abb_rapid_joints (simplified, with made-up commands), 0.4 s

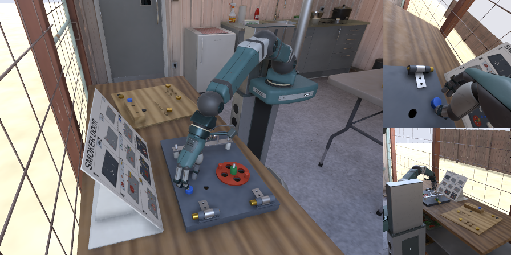R joints 57 60 54 28 0, 494 -632 72, 0 -1 -100, 55 -84 1, 30, tips 15 24 125, 24 69 125, 6 70 125. Torso joints 630. Base. Camera 974 -803 581, -80 29 -53, 33 94 1
MoveAbsJ [56.6,60.1,54.2,28.3,0.0], v10, fine, tool0;
g_MoveTo 30.4;
Set_thumb [15.1,24.3,124.7];
Set_index [23.6,69.4,125.1];
Set_middle [6.2,70.0,125.2];
Set_torso [630.5];
Set_base [0.0,0.0,0.0];

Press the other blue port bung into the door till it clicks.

MoveAbsJ [57.0,58.7,54.4,29.7,-0.2], v30, fine, tool0;
g_MoveTo 31.7;
Set_thumb [15.1,23.8,124.3];
Set_index [23.3,69.6,125.1];
Set_middle [5.9,70.1,125.2];
